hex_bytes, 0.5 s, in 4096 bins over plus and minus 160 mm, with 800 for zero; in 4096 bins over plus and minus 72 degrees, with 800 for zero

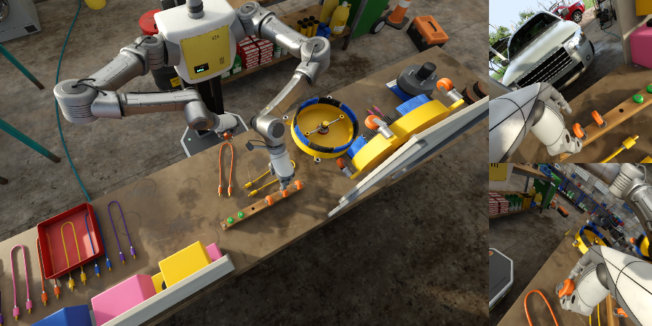R -70 857 562, 0 100 0, 88 0 47, 19, tips 14 25 134, 16 73 135, 7 48 68, -11 46 60. L 127 859 349, 0 100 1, -47 -1 88, 34, tips 13 -16 134, 16 -86 135, 7 -47 80, -11 -43 71. Base. Camera 1024, 0 90 44, 100 0 0

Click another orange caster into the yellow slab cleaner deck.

7FD7FB802800800800F6D8008008008008008008008008008008008009E669B9A97FF7FC800AB5800800800800800800800800800800800800800800800
